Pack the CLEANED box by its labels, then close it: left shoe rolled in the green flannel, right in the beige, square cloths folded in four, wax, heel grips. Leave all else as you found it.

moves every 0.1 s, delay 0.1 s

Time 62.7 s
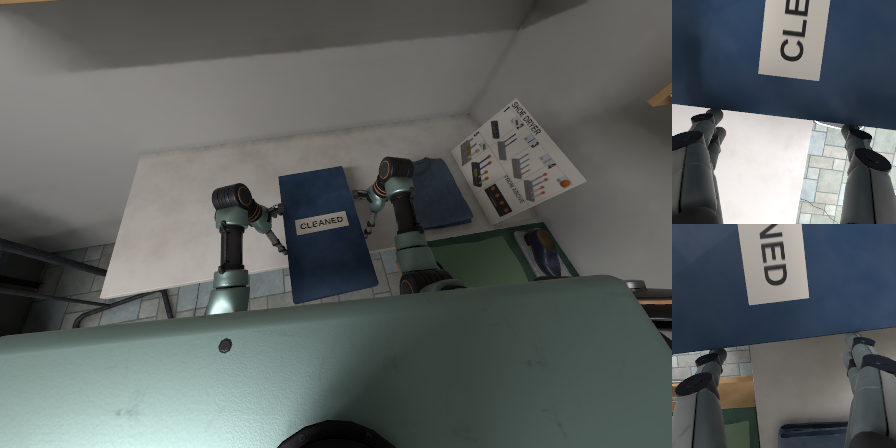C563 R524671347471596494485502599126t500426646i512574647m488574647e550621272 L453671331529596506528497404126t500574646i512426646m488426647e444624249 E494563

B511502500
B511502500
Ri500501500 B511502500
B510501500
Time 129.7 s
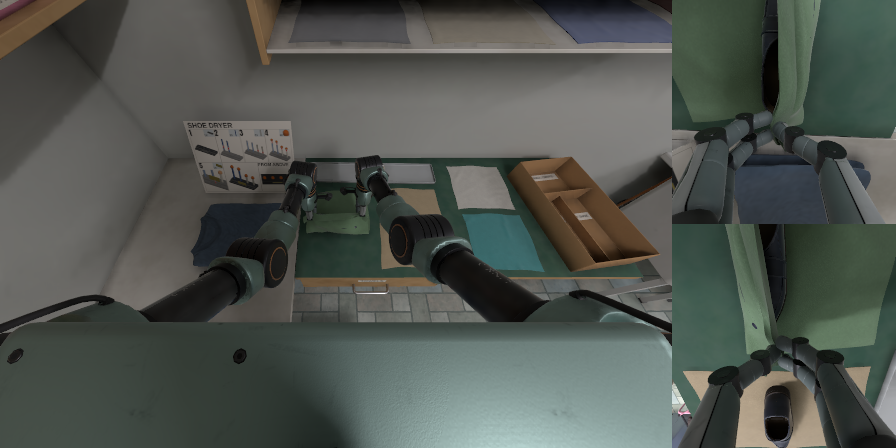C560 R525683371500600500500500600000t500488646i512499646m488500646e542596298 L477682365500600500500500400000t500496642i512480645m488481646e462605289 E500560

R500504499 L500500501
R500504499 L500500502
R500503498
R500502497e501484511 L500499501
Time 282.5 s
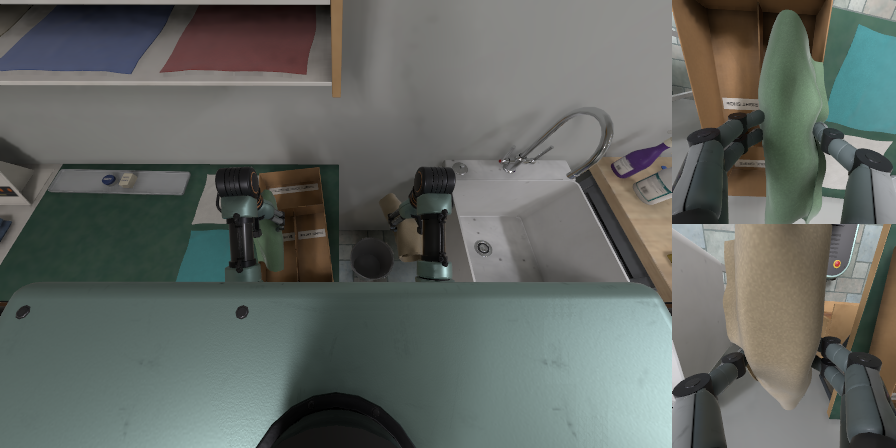C566 R556663325500600500401500488055t500458645i512530647m488530647e555624248 L448658320500600500401500487052t500540645i512471647m488470647e452624245 E500566

hold
hold
hold
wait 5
Li500516496
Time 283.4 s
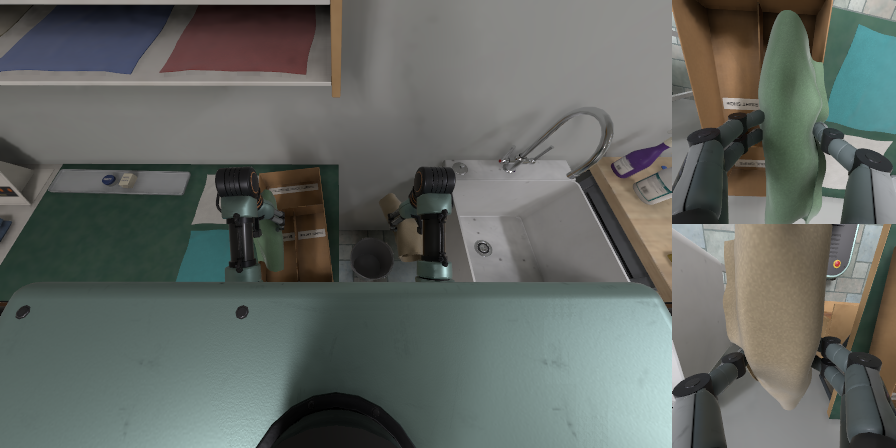C566 R556663325500600500401500488055t500458645i512530647m488530647e555624248 L448657320500600500401500487052t500540645i512472647m488470647e452624245 E500566

hold
hold
hold
hold
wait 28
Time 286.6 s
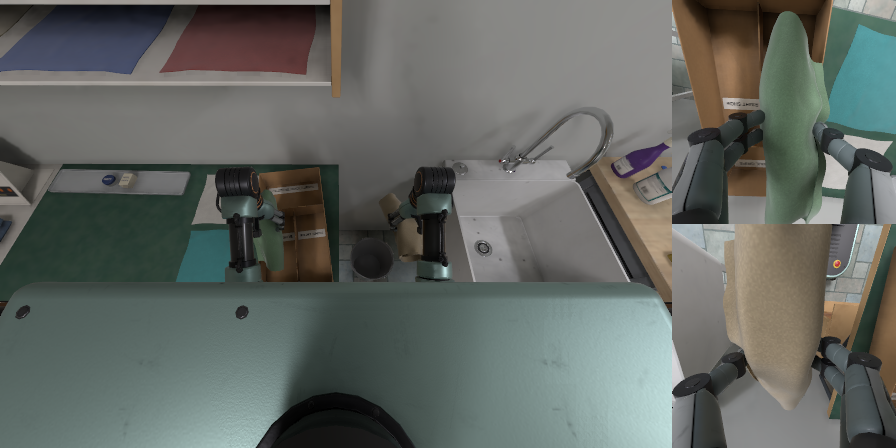C566 R556663325500600500401500488055t500458645i512530647m488530647e555624248 L448657320500600500401500487051t500540645i512472647m488470647e452624245 E500566

hold
hold
hold
hold
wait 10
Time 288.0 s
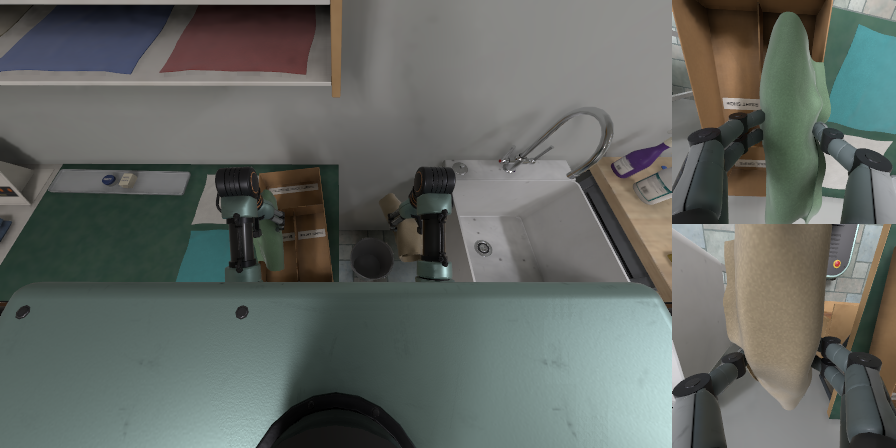C566 R556663325500600500401500488055t500458645i512530647m488530647e555624248 L448657320500600500401500487051t500540645i512472647m488470647e452624245 E500566

hold
hold
Lt500478496m500517496
Lt500479496m500516496
Lt500482497i500513497m500515497
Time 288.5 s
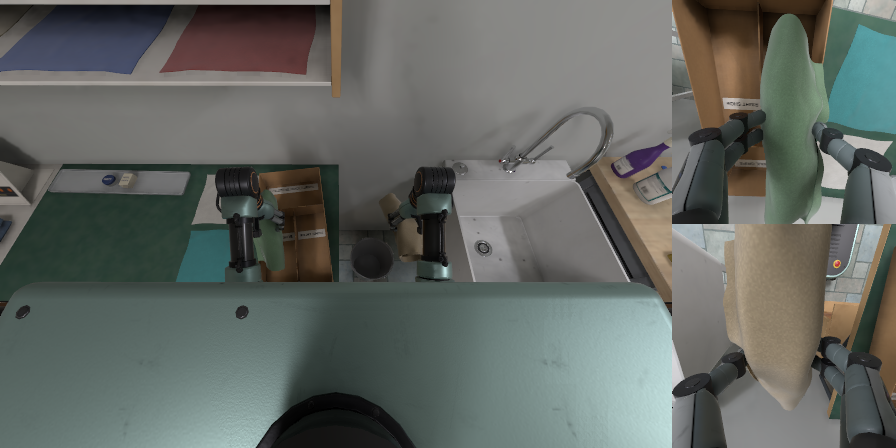C566 R556663325500600500401500488055t500458645i512530647m488530647e555624248 L448658320500600500401500487050t500539645i512473647m488470647e452624245 E500566

Lt500487498i500510498m500511498
Lt500492499i500506499m500508499
Lt500494499i500505499m500506498
Lt500494499i500504499m500506498
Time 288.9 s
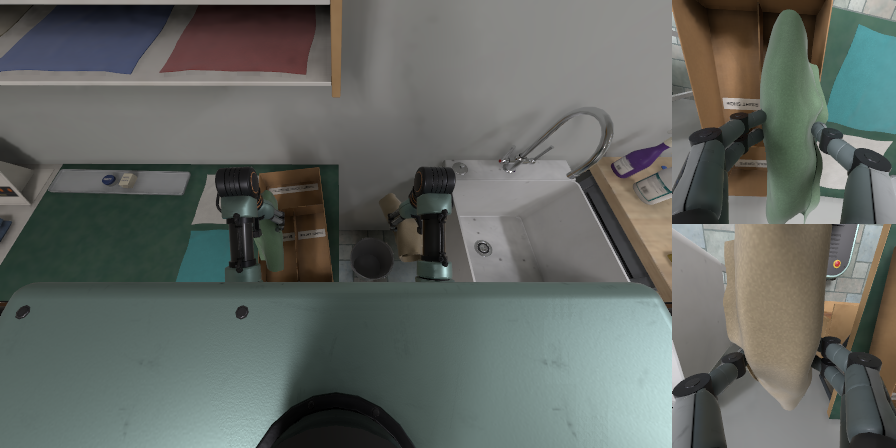C566 R556663325500600500401500488055t500458645i512530647m488530647e555624248 L448657320500600500401500487045t500536645i512475646m488473647e452624245 E500566

Lt500495499i500505499m500505499
L500500499t500496501i500499501m500500501
Lt500497501
Lt500497501
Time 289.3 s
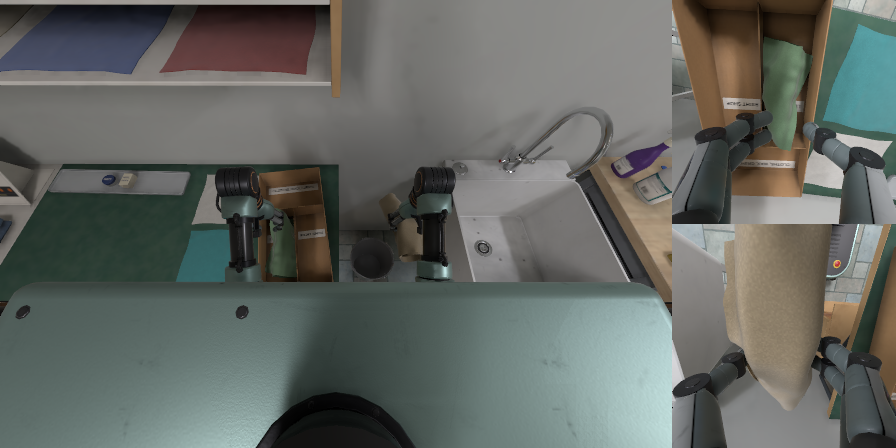C566 R556663325500600500401500488055t500458645i512530647m488530647e555624248 L448657320500600500401500487032t500529644i512480645m488479645e452624245 E500566

Lt500496501
Lt500494499i500505499m500504499
Lt500499500i500499500m500499500
L501499498500500499500t500499500i500499500
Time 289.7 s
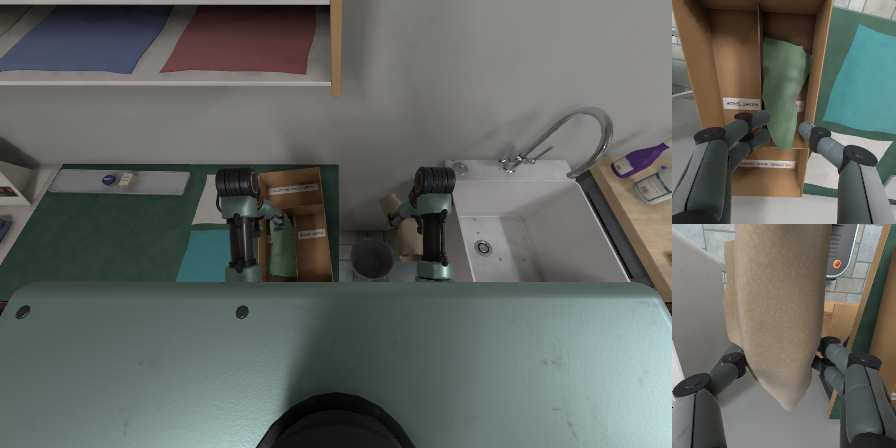C566 R556663325500600500401500488055t500458645i512530647m488530647e555624248 L448658320500600500401500487030t500525645i512478646m488478646e452624245 E500566

L502499498500500497500m500498501
L503500498501499495500
L504500497501499494500
L504501497501499493500
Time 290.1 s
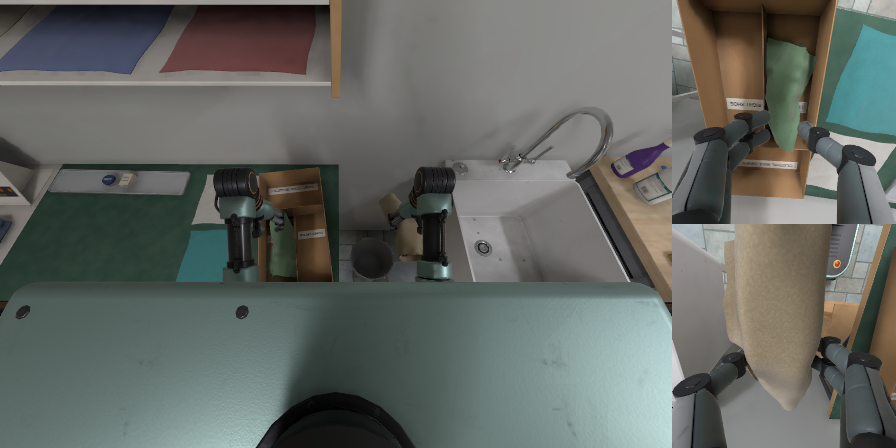C566 R556663325500600500401500488055t500458645i512530647m488530647e555624248 L449658320504600501401504487029t500524645i512477646m488477647e450624244 E500566

L504502497501499493500
L504504497500499494500
L504507497499500495500
L503510498499500497500
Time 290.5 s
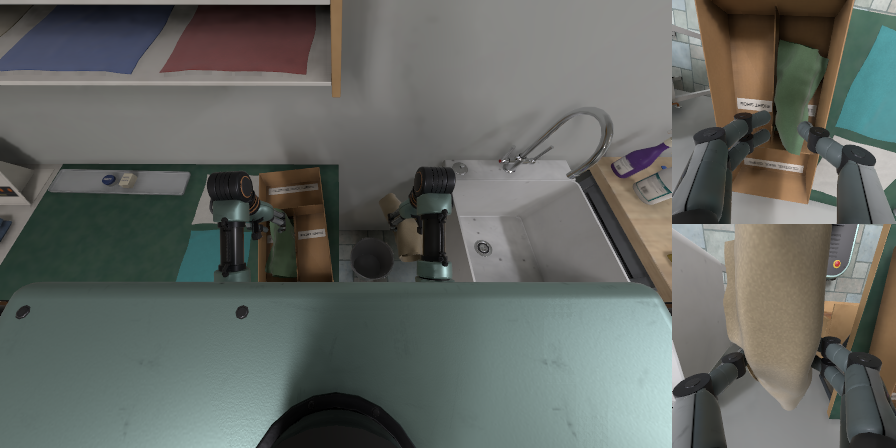C566 R556663325500600500401500488055t500458645i512530647m488530647e555624248 L451659319512599502402513485029t500524645i512477646m488477647e445625243 E500566

L502513498498500499500
L501514498498500501500
L501515498497500502500
L500515498497500502500
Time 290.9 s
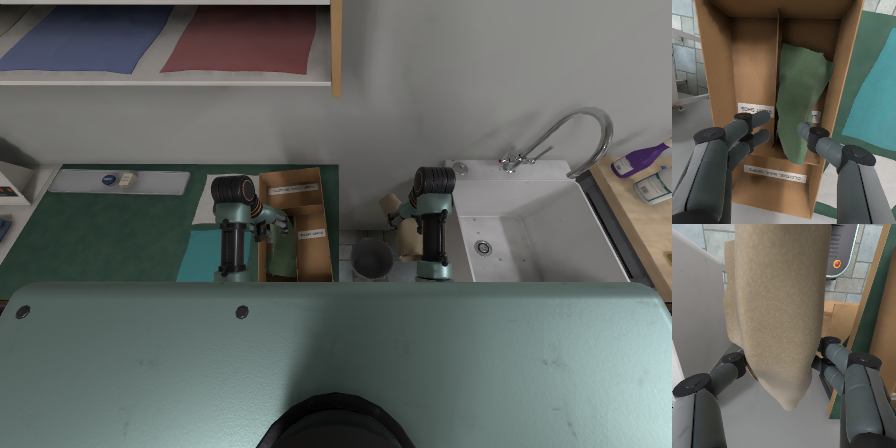C566 R556663325500600500401500488055t500458645i512530647m488530647e555624248 L452664319515599499402514485029t500524645i512477646m488477647e444625242 E500566

L499516498497500503500
L498516498497500504500
L498516498497500504500
L497515498497501504500
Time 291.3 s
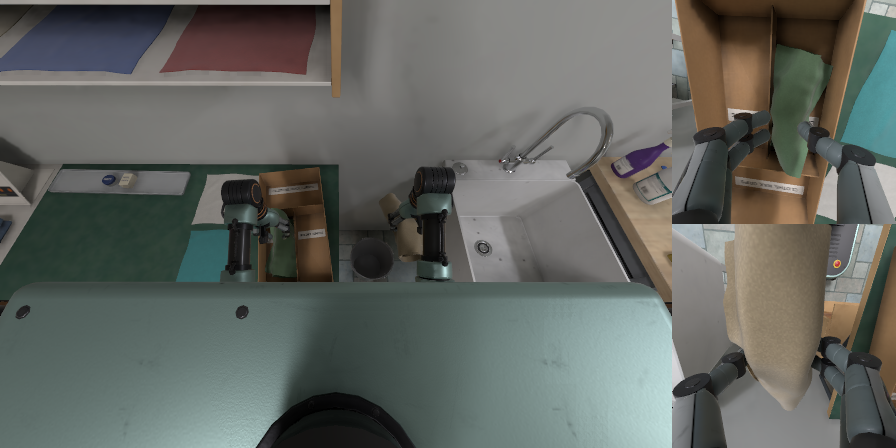C566 R556663325500600500401500488055t500458645i512530647m488530647e555624248 L451671318511599494402510484029t500524645i512477646m488477647e447625243 E500566

L497515498498501504500
L497516498498500504500
L498516498498500503500
L498516499498500503500
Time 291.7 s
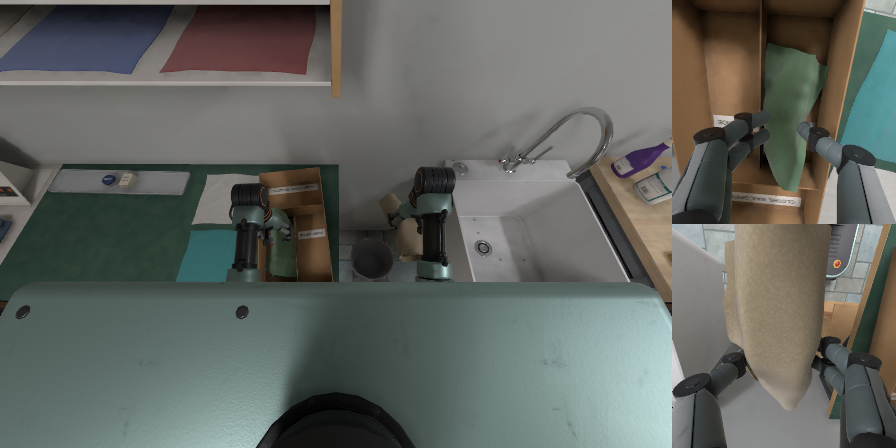C566 R556663325500600500401500488055t500458645i512530647m488530647e555624248 L450678318505599490401503485029t500524645i512477646m488477647e448625244 E500566

L498515499498500502500
L499515499498500501500
L499515499
L499513499499500500500
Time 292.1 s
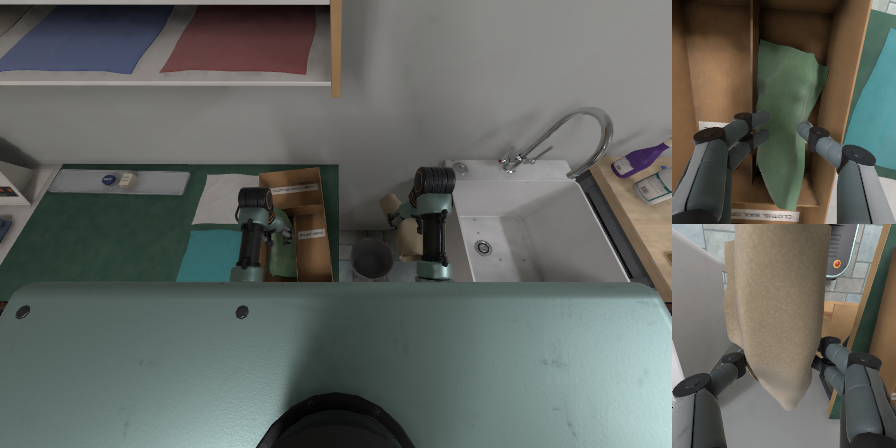C566 R556663325500600500401500488055t500458645i512530647m488530647e555624248 L450685318502599487401500485029t500524645i512477646m488477647e448624246 E500566

L500511499
L500508499
L500505499500500500500
hold
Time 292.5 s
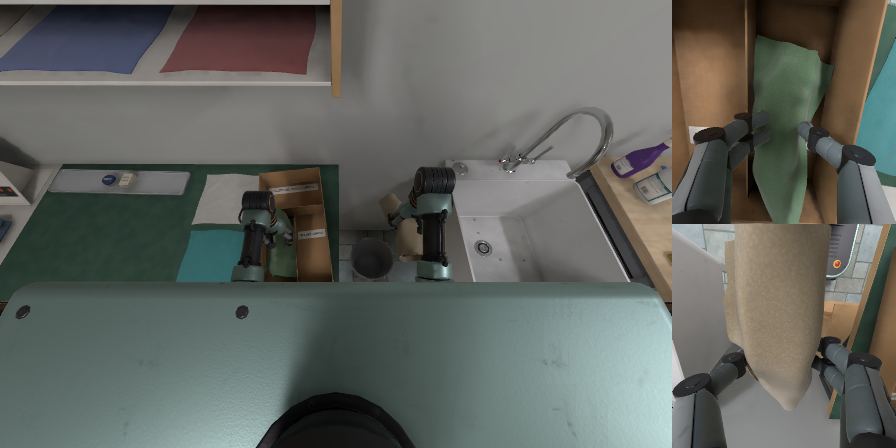C566 R556663325500600500401500488055t500458645i512530647m488530647e555624248 L450690318502599486401500485029t500524645i512477646m488477647e448624247 E500566

hold
hold
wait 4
L499495499
L499490499501500500500
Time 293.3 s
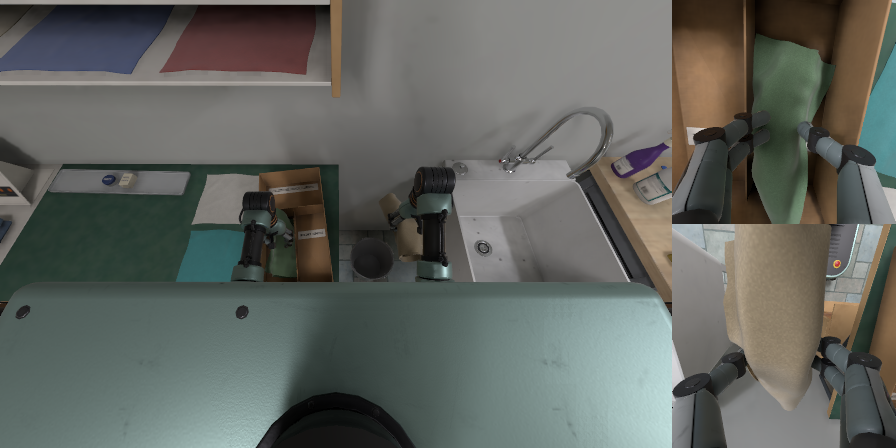C566 R556663325500600500401500488055t500458645i512530647m488530647e555624248 L449690318502599485401500485029t500524645i512477646m488477647e448624247 E500566

L499485499502500500500
L499480498503500500500
L498475498504500501500
L497472499505500501500
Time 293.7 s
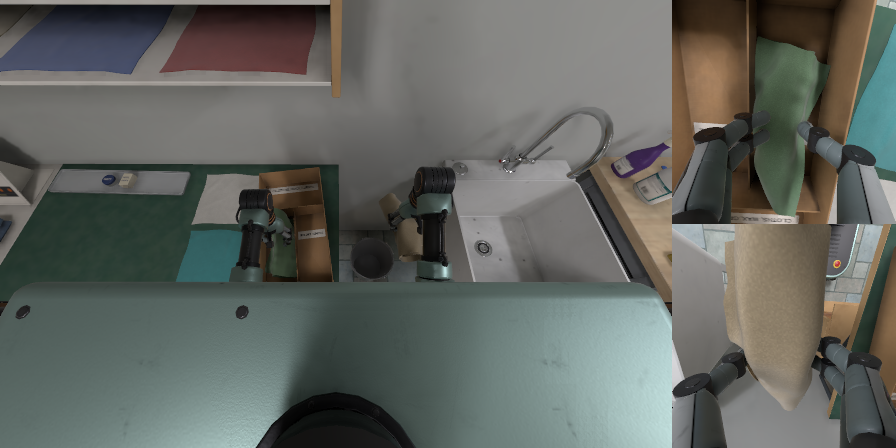C566 R556663325500600500401500488055t500458645i512530647m488530647e555624248 L449685318502599488401500485029t500524645i512477646m488477647e448624245 E500566

L496470499505500501500
L496471499505500501500
L496473500504500500500
L497477500504500500500
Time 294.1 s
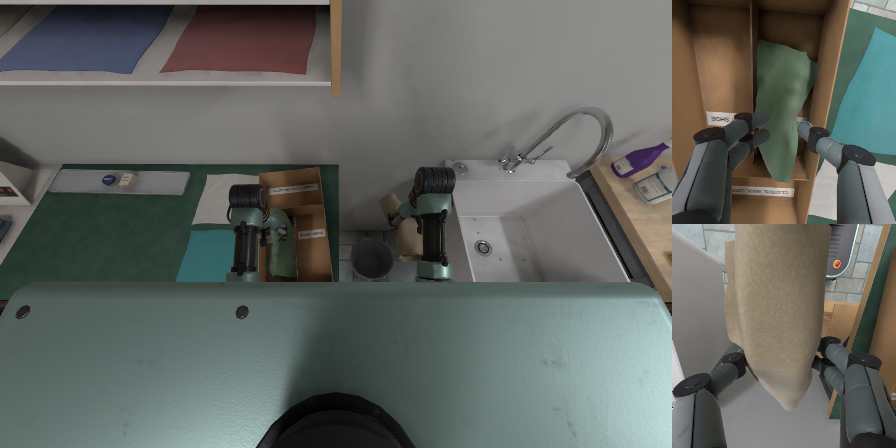C566 R556663325500600500401500488055t500458645i512530647m488530647e555624248 L447673318501600495401500485029t500524645i512477646m488477647e449625242 E500566

L497482500503500501500
L498487499502500501500
hold
hold
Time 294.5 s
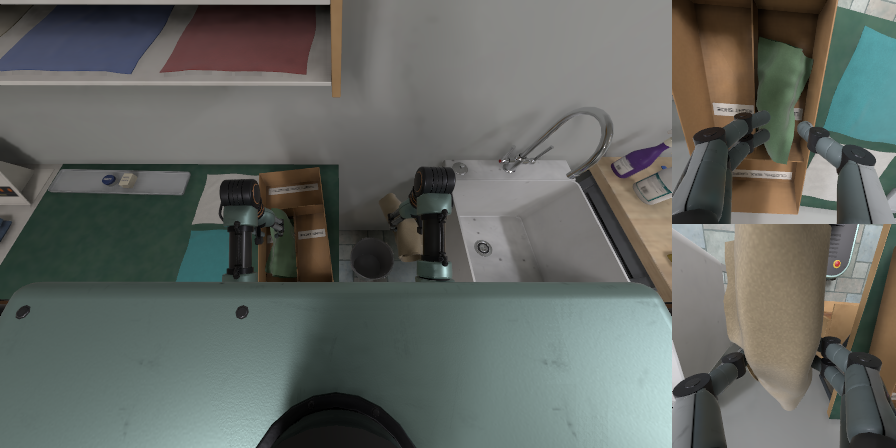C566 R556663325500600500401500488055t500458645i512530647m488530647e555624248 L446666318500600500401500485029t500524645i512477646m488477647e449625241 E500566

L499499499
hold
L500499499
hold
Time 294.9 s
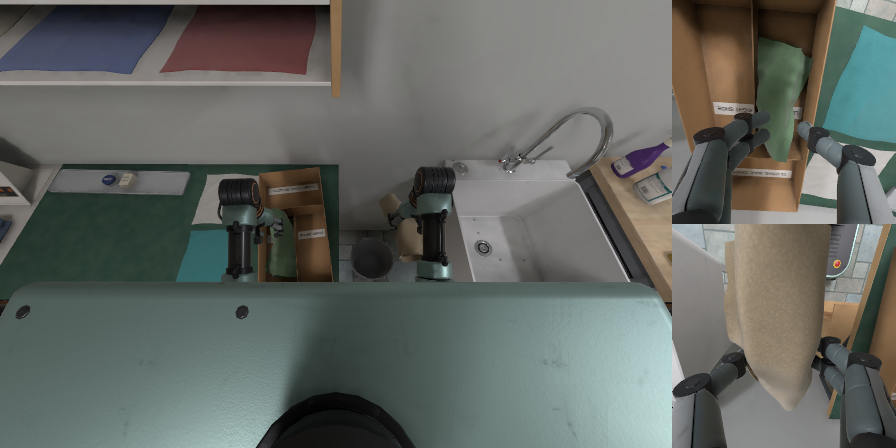C566 R556663325500600500401500488055t500458645i512530647m488530647e555624248 L446665318500600500401500485029t500524645i512477646m488477647e448625241 E500566

hold
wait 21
B500501500
B500502500
B500503500
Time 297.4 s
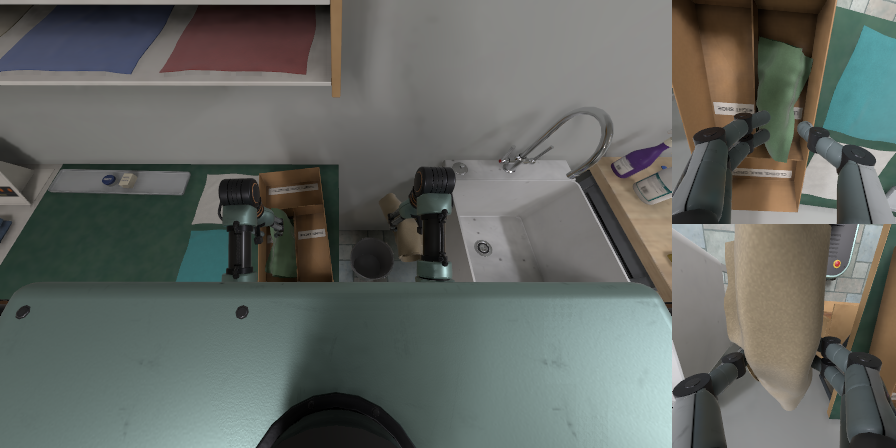C566 R556663325500600500401500488055t500458645i512530647m488530647e555624248 L446665318500600500401500485029t500524645i512477646m488477647e449625241 E500566

B500504500
B500506500
B499507500
B499507500
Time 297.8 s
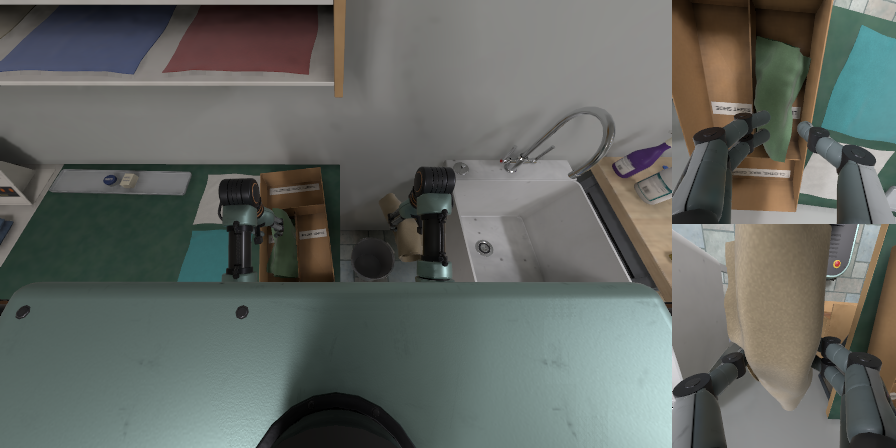C566 R556663325500600500401499488055t500458645i512530647m488530647e555624248 L446665318500600500401500485029t500524645i512477646m488477647e448625241 E500566

B500508500
B500509500
B500510500
B499510500
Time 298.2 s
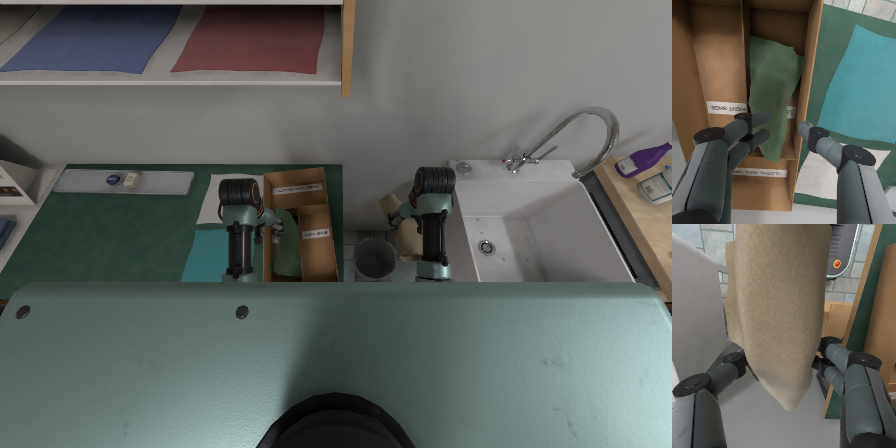C566 R556663325500600500401500488055t500458645i512530647m488530647e555624248 L446665318500600500401500485029t500524645i512477646m488477647e448625241 E500566

B499510500
B499510500
B500511500
B500511500
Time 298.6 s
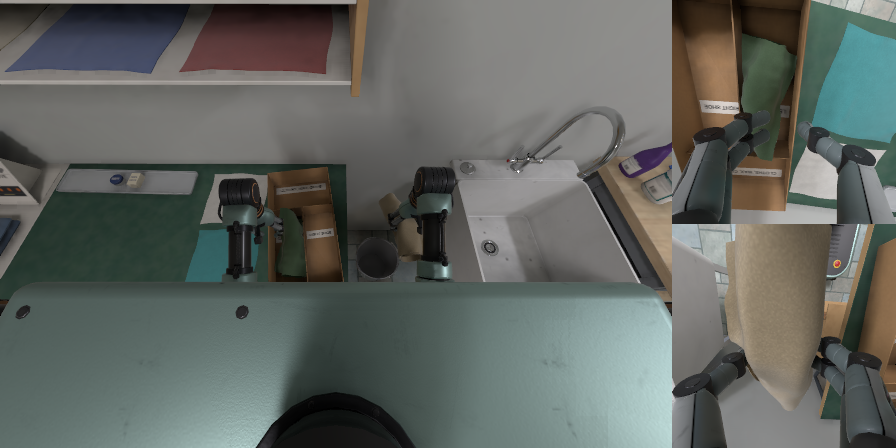C566 R556663325500600500401500488055t500458645i512530647m488530647e555624248 L446665318500600500401500485029t500524645i512477646m488477647e449625241 E500566

B499511500
B499511500
B500512500
B500511500
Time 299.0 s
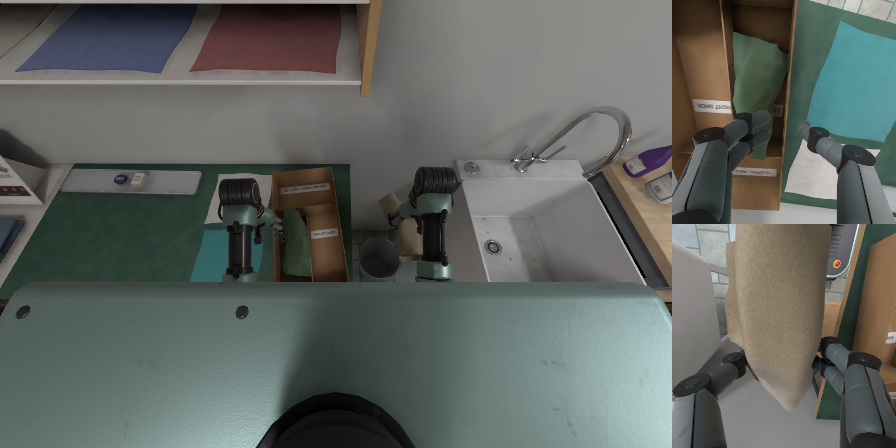C566 R556663325500600500401500488055t500458645i512530647m488530647e555624248 L446665318500600500401500485029t500524645i512477646m488477647e449625241 E500566

B499511500
B499510500
B500510500
L500499499 B500509500
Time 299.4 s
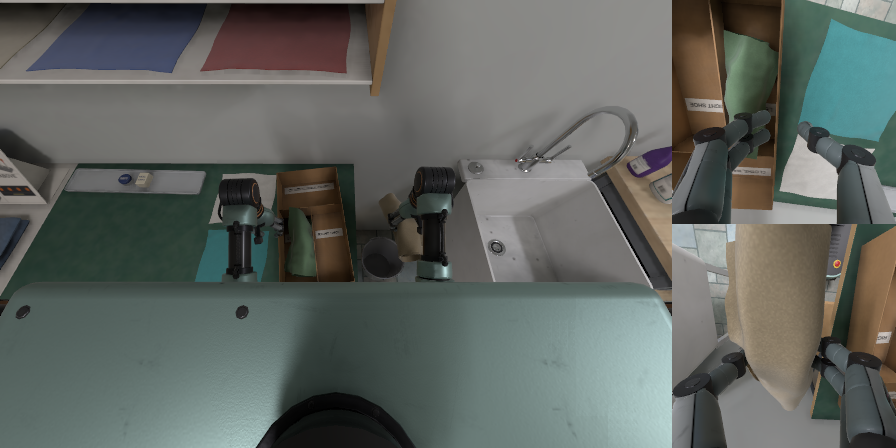C566 R556663325500600500401500488055t500458645i512530647m488530647e555624248 L446665318500600500401500485029t500524645i512477646m488477647e449625241 E500566

B499508500
B499508500
B500507500
B500506500
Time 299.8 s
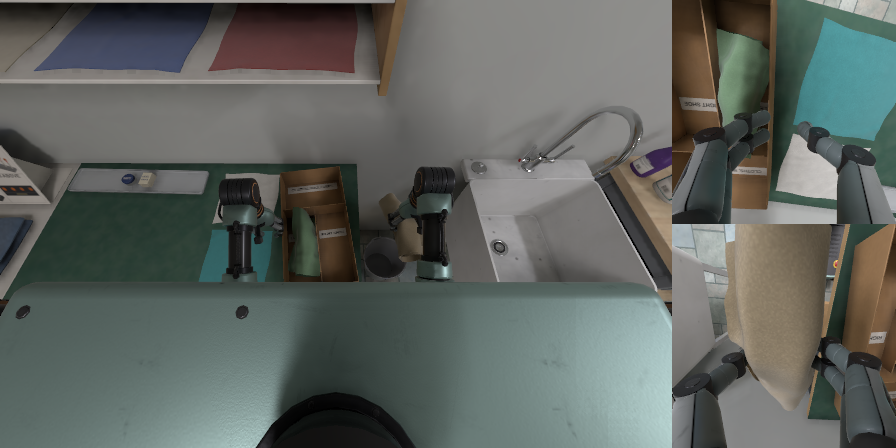C566 R556663325500600500401500488055t500458645i512530647m488530647e555624248 L446665318500600500401500485029t500524645i512477646m488477647e449625241 E500566

B500504500
B500504500
hold
hold
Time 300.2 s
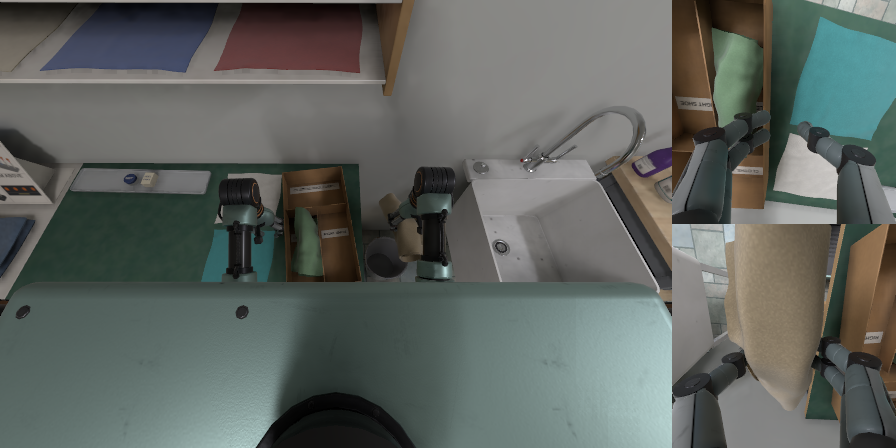C566 R556663325500600500401500488055t500458645i512530647m488530647e555624248 L446665318500600500401500485029t500524645i512477646m488477647e449625241 E500566

B500502500
B499510500
B499522500
B498536500
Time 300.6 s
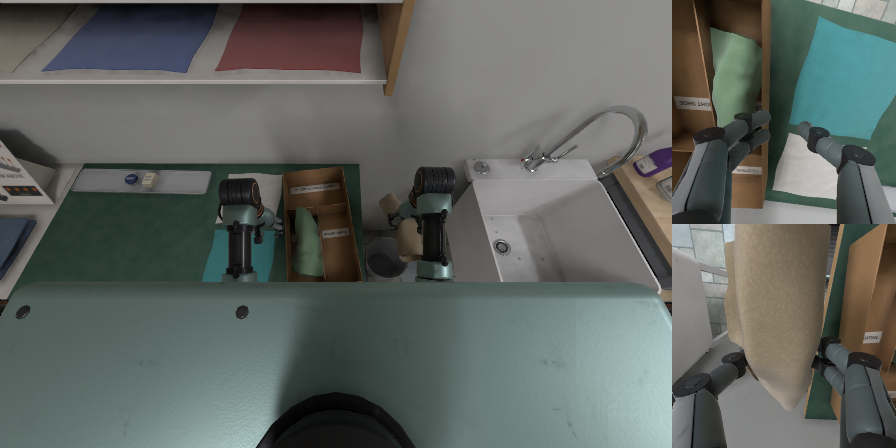C566 R556663325499600500401499488055t500458645i512530647m488530647e554624248 L446665318500600500401499485029t500524645i512477646m488477647e447625241 E500566

B498548500
B497559501
B497563501
B496565500
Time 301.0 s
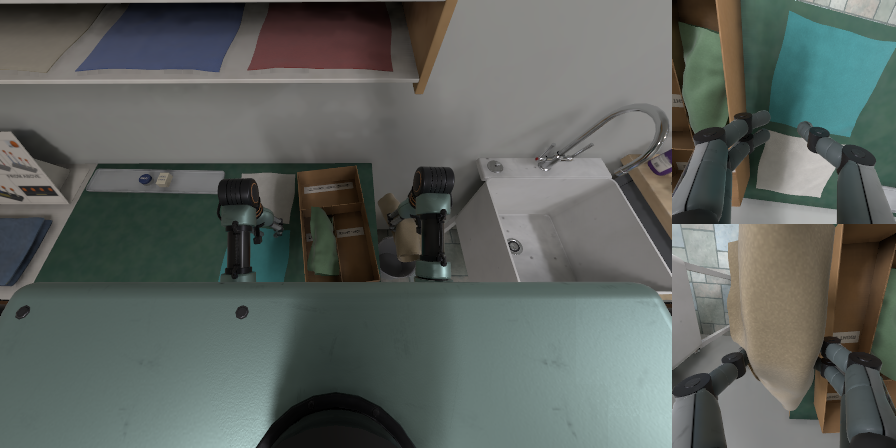C566 R555663325499600500401499488055t500458645i512530647m488530647e553624248 L445665318500600500401500485029t500524645i512477646m488477647e447625241 E500566

B497564500
B497560500
B498551500
B498541500
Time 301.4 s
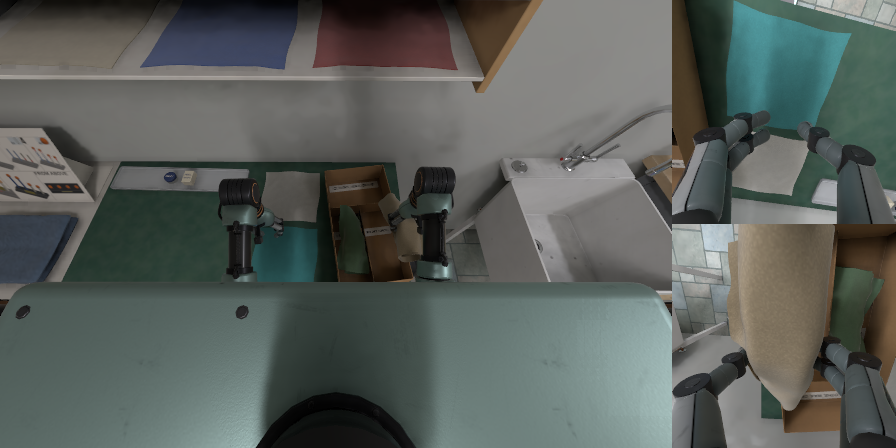C566 R556663325500600500401500488055t500458645i512530647m488530647e556624248 L447665318500600500401500485029t500524645i512477646m488477647e449625241 E500566

B499528500
B499513500
hold
hold
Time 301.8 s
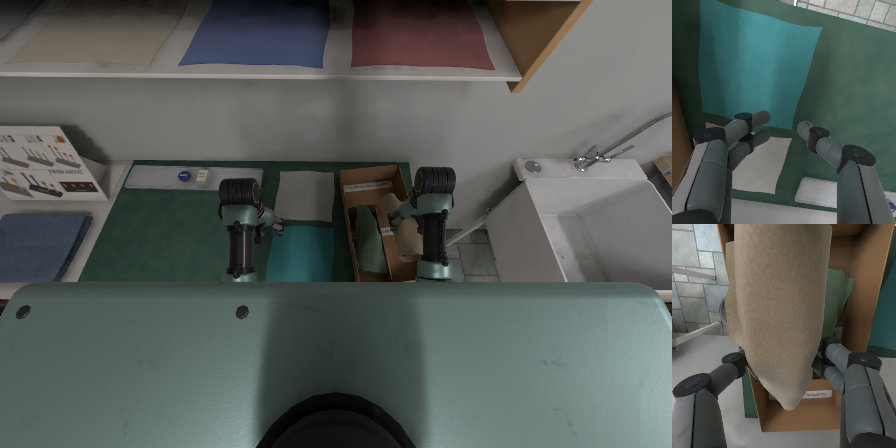C566 R558662325500600500401500488055t500458645i512530647m488530647e558624248 L448666318501600500401501485029t500524645i512477646m488477647e452625241 E500566

hold
hold
hold
hold
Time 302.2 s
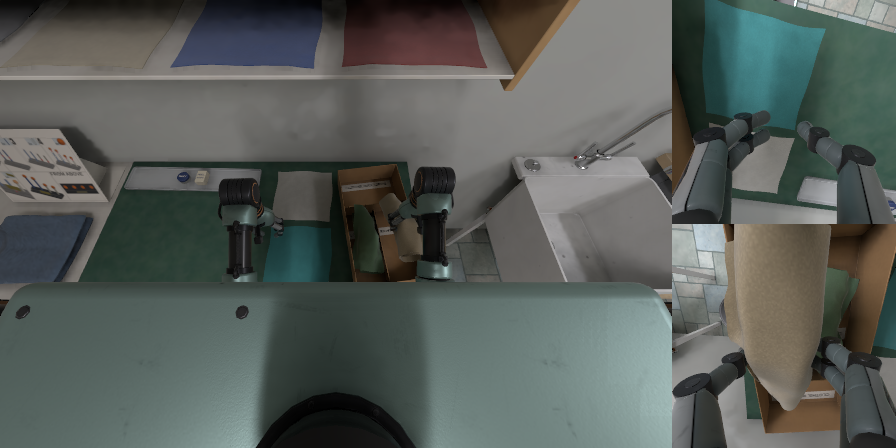C566 R556663325499600500401499488055t500458645i512530647m488530647e554624248 L446665318500600500401499485029t500524645i512477646m488477647e447625241 E500566

hold
hold
hold
hold
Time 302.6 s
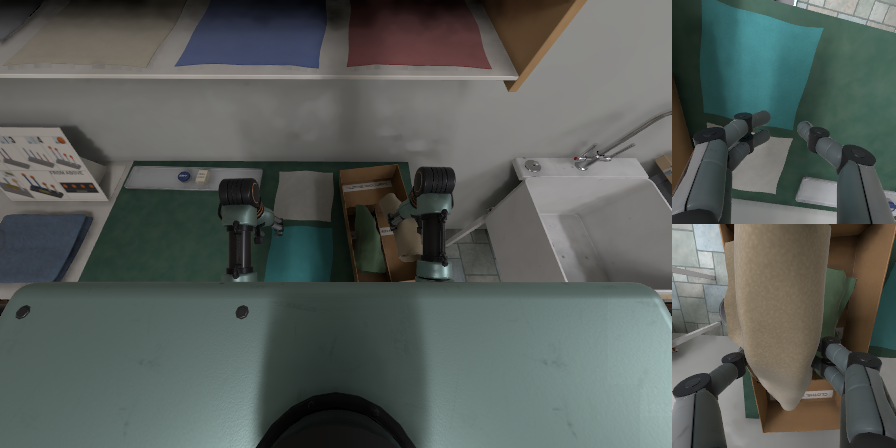C566 R556663325500600500401500488055t500458645i512530647m488530647e556624248 L446665318500600500401500485029t500524645i512477646m488477647e449625241 E500566

hold
hold
hold
hold
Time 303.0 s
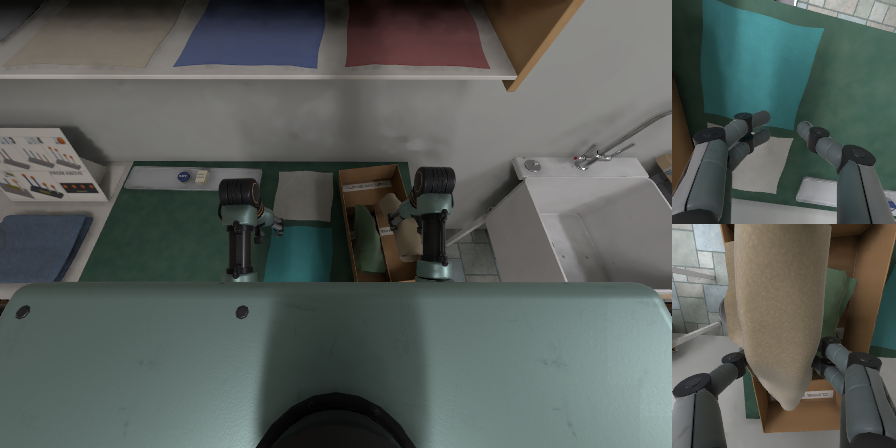C566 R556663325500600500401500488055t500458645i512530647m488530647e555624248 L446665318500600500401500485029t500524645i512477646m488477647e449625241 E500566

hold
hold
hold
hold
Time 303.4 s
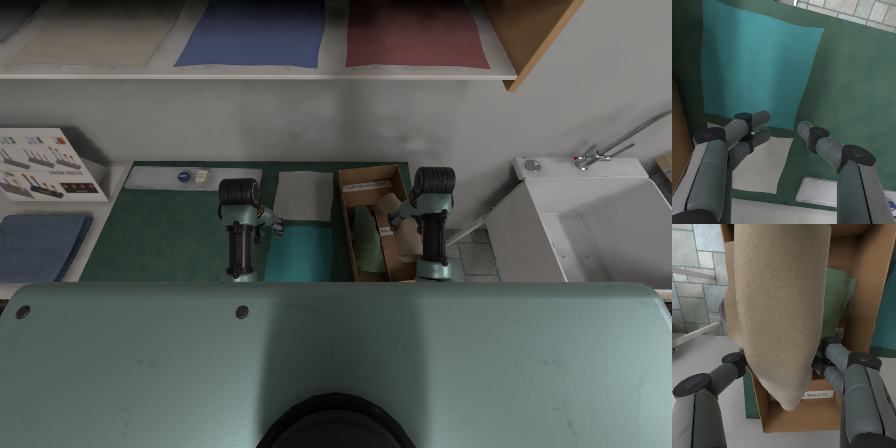C566 R556663325500600500401500488055t500458645i512530647m488530647e555624248 L446665318500600500401500485029t500524645i512477646m488477647e449625241 E500566

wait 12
R501502498
R501505496500499500500
R503510494
R504513493501498500500
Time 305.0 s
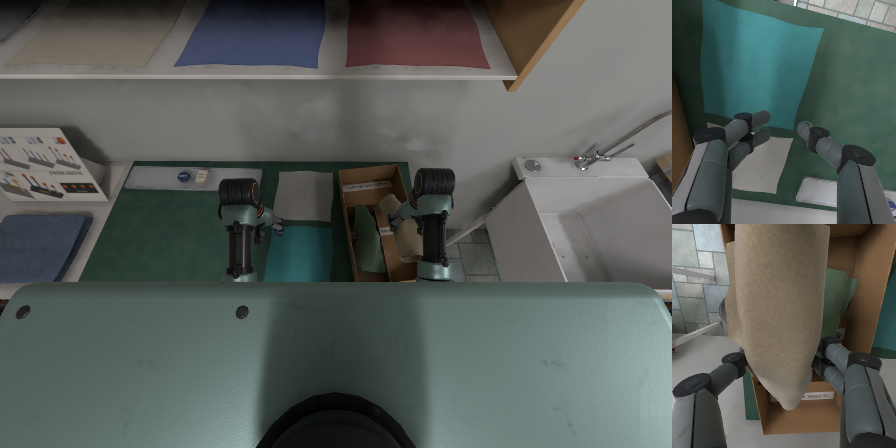C566 R556664324500600500401500487055t500458645i512530647m488530647e556624247 L446665318500600500401500485029t500524645i512477646m488477647e449625241 E500566

R505517493501498500500
R504521492500498500500
R503522494500498500500
R502523495
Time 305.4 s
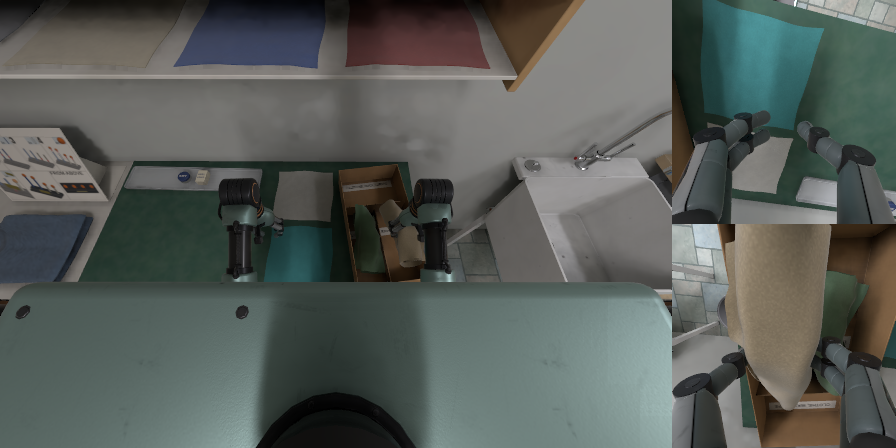C566 R558671322499600500401499485055t500458645i512530647m488530647e558625243 L446665318500600500401500485029t500524645i512477646m488477647e449625241 E500566

R502523497
R501523497
R501523498
R501521498
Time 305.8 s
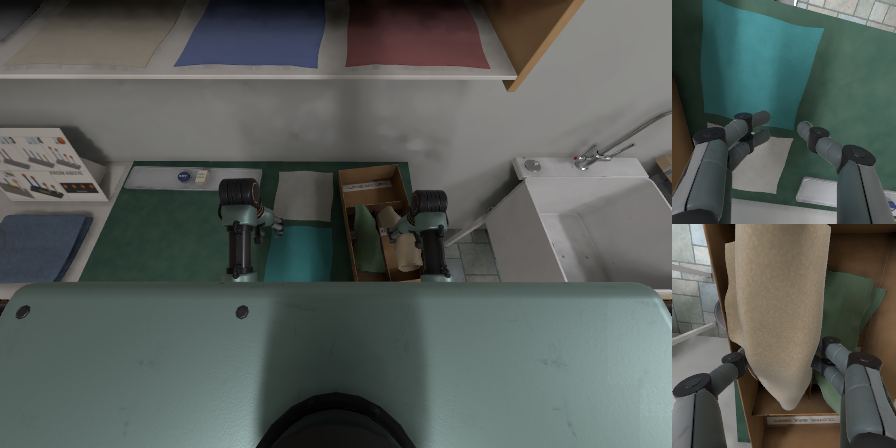C566 R559682321499600500401499484055t500458645i512530647m488530647e559625241 L446665318500600500401500485029t500524645i512477646m488477647e449625241 E500566

R501520499
R500518499
R500517499
R500516499
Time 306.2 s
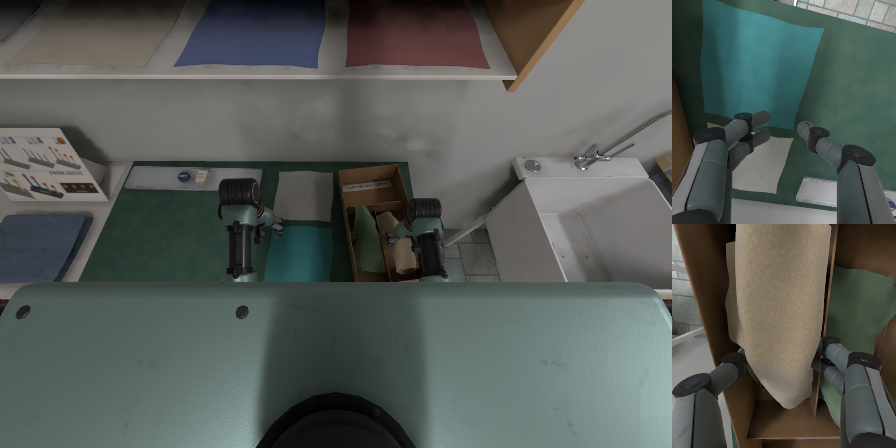C566 R559691320499600500401499484055t500458645i512530647m488530647e560625241 L446665318500600500401500485029t500524645i512477646m488477647e449625241 E500566

R500514499
R500511499
R500508499
R500506499
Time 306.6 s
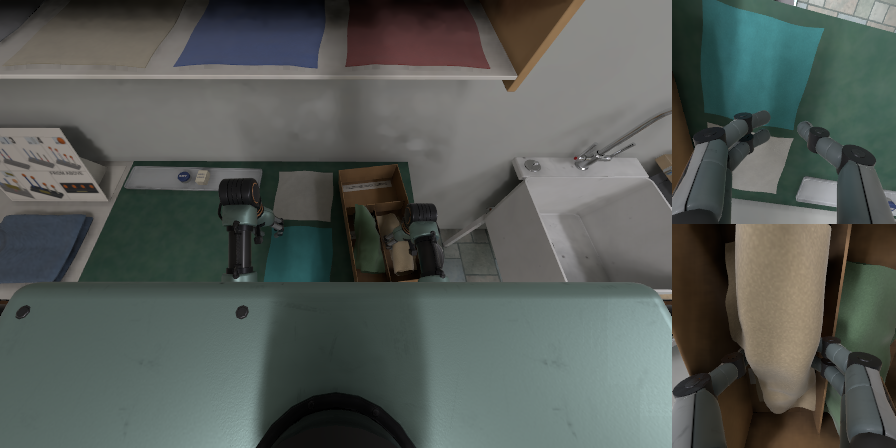C566 R559697320499600500401499484055t500458645i512530647m488530647e560625242 L446665318500600500401500485029t500524645i512477646m488477647e449625241 E500566

hold
hold
hold
hold
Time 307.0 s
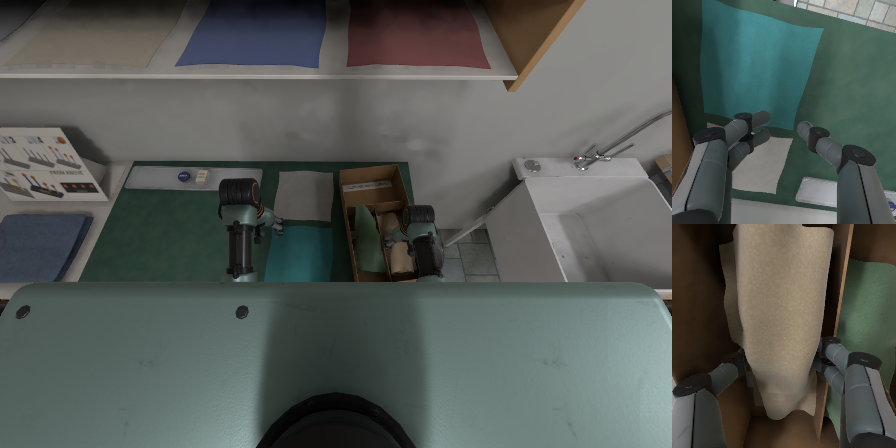C566 R559699321500600500401500484055t500458645i512530647m488530647e560625242 L446665319500600500401500485029t500524645i512477646m488477647e449625241 E500566

hold
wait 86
R502502499
R502503499t500515498i500491498m500492498
Rt500504500i500505500m500505500
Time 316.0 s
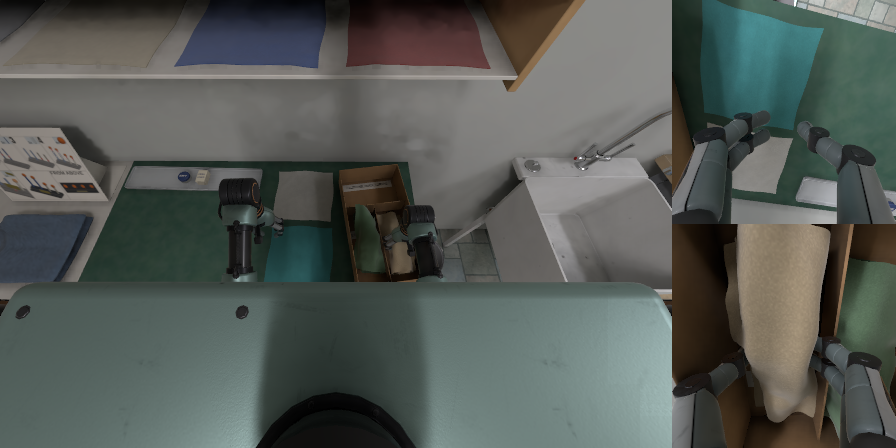C566 R559699321500600501401500484055t500458645i512530647m488530647e559625242 L446665319500600500401500485029t500524645i512477646m488477647e449625241 E500566

Rt500497501i500513500m500512500
Rt500495501i500514500m500513500
Rt500495500i500511499
Rt500496499
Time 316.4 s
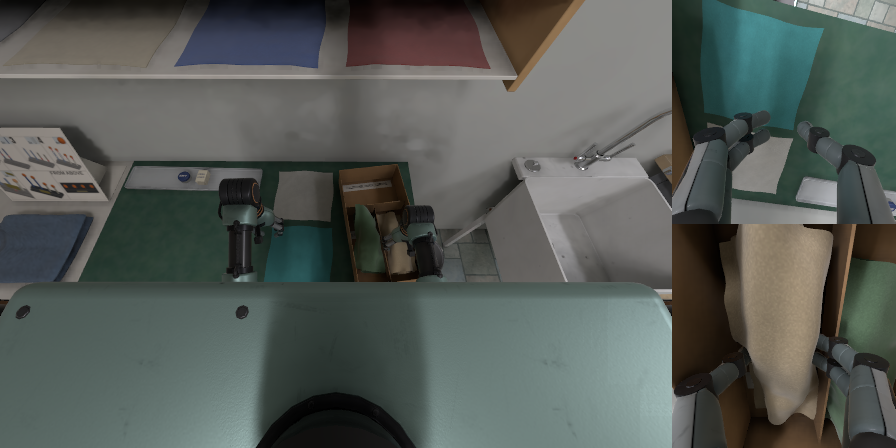C566 R559699321500600500401500484064t500457646i512539647m488538647e559625242 L446665319500600500401500485029t500524645i512477646m488477647e449625241 E500566

Rt500495499i500507499m500509499
Ri500508500m500510500
Rt500494499i500509500m500511499
Ri500510500m500512500
Rt500494499i500511500m500513500
Rt500493499i500512500m500515500
Ri500513500m500516500
Rt500492499i500514500
Ri500515499m500518499
Ri500516499m500518499
Rt500492498m500519499
R501500499t500489498i500520499m500523498
Rt500488498i500521499m500524498
Rt500487497i500522498m500526497
Rt500486497i500523498m500527497
Ri500525498m500528497
Rt500485497i500526498m500529497
Rt500484496i500527497m500531496
Ri500528497m500532496
Rt500483496i500529496m500533495
Rt500482496i500530496m500535495
Rt500481495i500532495m500536494
Rt500480495i500533495m500537494
Ri500534495m500538493
Rt500479494i500535494m500540492
Rt500478494i500536494m500541492
Rt500477494i500537494m500542492
Rt500476494i500538493m500543491
Ri500540492m500545490
Ri500541492m500546490
Ri500542491m500547489
Ri500543491m500548489
Ri500544490m500549487
Ri500545489
Ri500546489
Ri500547488
Ri500548488
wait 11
Rt500477493
hold
hold
hold
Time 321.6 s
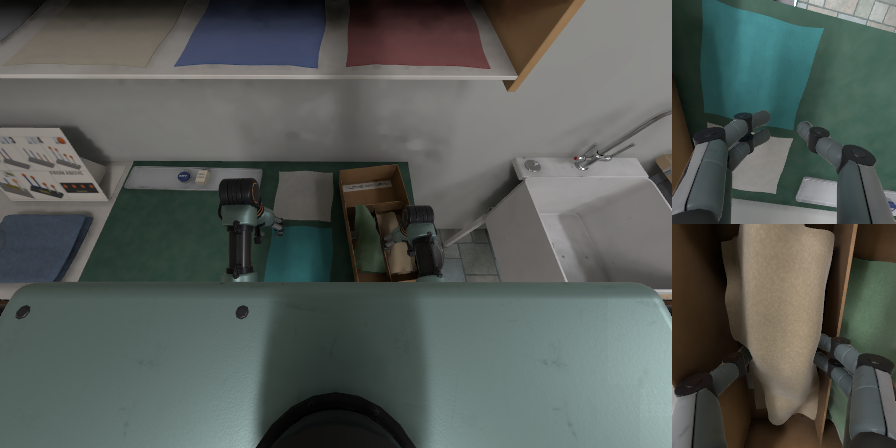C566 R559699320501600500401501484066t500457646i512540647m488540647e559625242 L446665319500600500401500485029t500524645i512477646m488477647e449625241 E500566

hold
hold
Rt500475494
hold
Rt500475494
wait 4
R501499499
R501497499
R500494499
R500492500
R499489500
R500487500t500477493i500548487
